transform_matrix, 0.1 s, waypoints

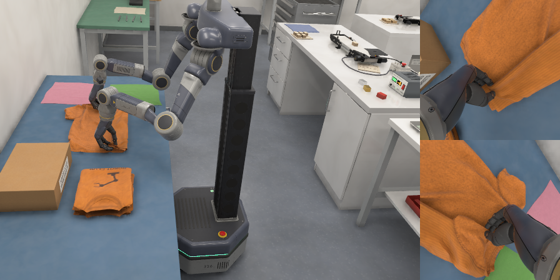R 523 -166 828, -49 -4 -87, 87 7 -50, 3, tips 15 40 123, 21 58 126, 4 58 125, -12 58 122, -28 60 110. L 460 169 824, -50 1 -86, -86 0 50, 3, tips 14 -40 123, 21 -58 125, 4 -58 125, -12 -58 122, -28 -59 109. Base. Camera 319 1609 1727, -17 -84 -52, -99 15 7
right matrix: -0.080 0.865 -0.495 0.523 0.997 0.068 -0.042 -0.166 -0.003 -0.497 -0.868 0.828; gripper: 0.003; thumb: 0.015 0.040 0.123; index: 0.021 0.058 0.126; middle: 0.004 0.058 0.125; ring: -0.012 0.058 0.122; little: -0.028 0.060 0.110
left matrix: -0.007 -0.863 -0.504 0.460 -1.000 0.004 0.008 0.169 -0.005 0.504 -0.863 0.824; gripper: 0.003; thumb: 0.014 -0.040 0.123; index: 0.021 -0.058 0.125; middle: 0.004 -0.058 0.125; ring: -0.012 -0.058 0.122; little: -0.028 -0.059 0.109
base: 0.000 0.000 0.000

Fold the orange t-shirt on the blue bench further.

right matrix: -0.085 0.865 -0.495 0.524 0.996 0.071 -0.047 -0.166 -0.005 -0.497 -0.868 0.829; gripper: 0.021; thumb: 0.016 0.027 0.125; index: 0.021 0.063 0.125; middle: 0.004 0.063 0.125; ring: -0.012 0.063 0.122; little: -0.028 0.065 0.110
left matrix: -0.007 -0.867 -0.499 0.462 -1.000 0.006 0.003 0.168 0.001 0.499 -0.867 0.826; gripper: 0.022; thumb: 0.016 -0.026 0.124; index: 0.021 -0.065 0.125; middle: 0.004 -0.064 0.125; ring: -0.012 -0.064 0.122; little: -0.028 -0.065 0.109
